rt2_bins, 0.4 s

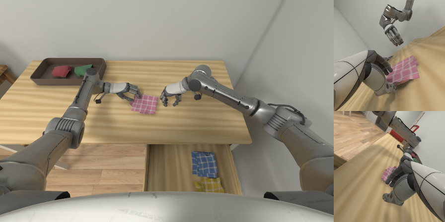R 581 -18 913, 0 8 -100, 9 99 9, 28, tips 15 29 134, 25 73 136, 7 73 135, -11 73 131. L 672 197 851, 6 -55 -83, -9 83 -55, 36, tips 14 -25 134, 24 -77 135, 6 -77 135, -11 -77 131. Base. Head 0 56. Camera 128 1 1520, 56 0 -83, 0 -100 0

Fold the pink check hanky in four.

0 128 128 128 128 128 128 187 128 128 128 128 128 128 128 128 128 128 128 128 128 118 128 128 128 128 167 128 128 128 128 128 128 128 128 128 128 128 128 128 128 128 128 128
